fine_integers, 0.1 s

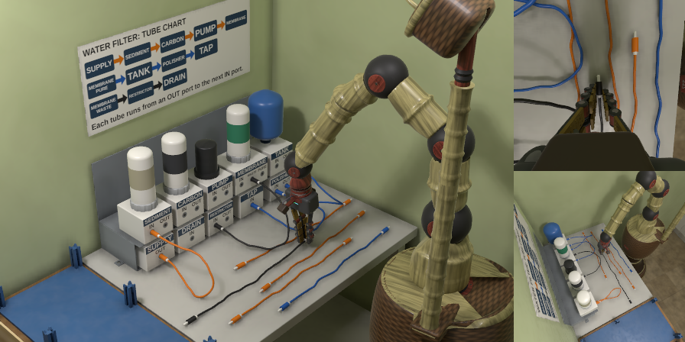R 481 -41 39, -3 -17 -99, -99 14 0, 12. Camera -545 1661 1418, 50 -70 -50, -81 -58 0
48145,-4082,3941,19694,-22702,1668,1209

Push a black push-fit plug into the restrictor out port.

49465,-3354,8813,20193,-22276,1715,18
